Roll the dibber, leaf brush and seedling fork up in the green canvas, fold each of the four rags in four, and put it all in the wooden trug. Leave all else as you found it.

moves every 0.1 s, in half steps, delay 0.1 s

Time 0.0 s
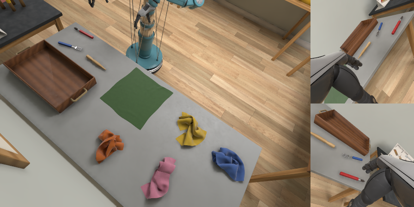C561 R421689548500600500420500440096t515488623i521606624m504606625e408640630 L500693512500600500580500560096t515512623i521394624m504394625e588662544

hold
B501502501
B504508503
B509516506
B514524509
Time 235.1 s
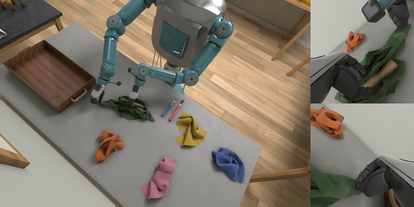C561 R439740377492599489441486420000t516542623i521556624m505557624e461672471 L493735380500600500532500595036t515479624i521427625m504427625e574695405

L500512500500498500500
L500512500
L500512500
L500512500
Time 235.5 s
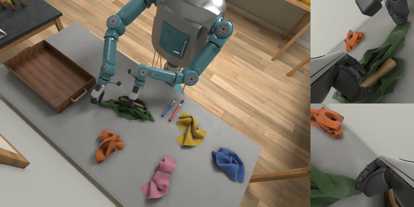C561 R439740377492599489441486420000t516542623i521556624m505557624e461672471 L493737380500600500532500595036t515479624i521427625m504427625e574695405

L500512500
L500512500
L500512500
L500512500
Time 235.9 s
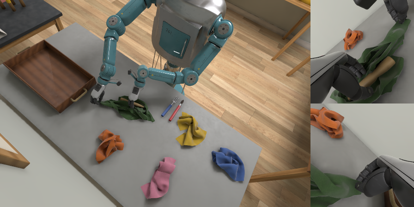C561 R439740377492599489441486420000t516542623i521556624m505557624e461672471 L493740380500600500532500595036t515479624i521427625m504427625e574696406

L500510500
hold
hold
hold
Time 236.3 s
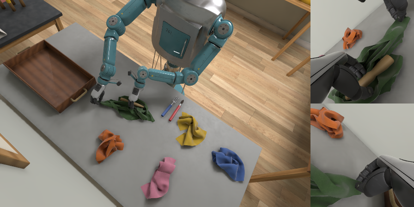C561 R439740377492599489441486420000t516542623i521556624m505557624e461672471 L493742380500600500532500595036t515479624i521427625m504427625e575696407

Lt500498500i500502500m500502500
Lt500492500i500508500m500507500
Lt500488500i500512500m500512500
Lt500488500i500512500m500512500
Lt500498500i500502500m500501500
Lt501492498i499507498m500502499
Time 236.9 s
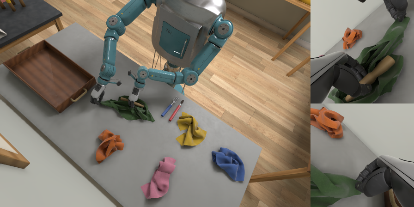C561 R439740377492599489441486420000t516542623i521556624m505557624e461672471 L493742380500600500532500595019t515471625i522436626m504437626e575696407

Lt501485496i499511497m500505498
Lt501483495i499512496
hold
hold
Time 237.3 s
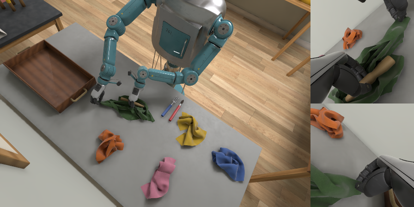C561 R439740377492599489441486420000t516542623i521556624m505557624e461672471 L493742380500600500532500595017t515470625i521438626m504438625e575696407

hold
L487500502
L472498506
L463496510e464474502
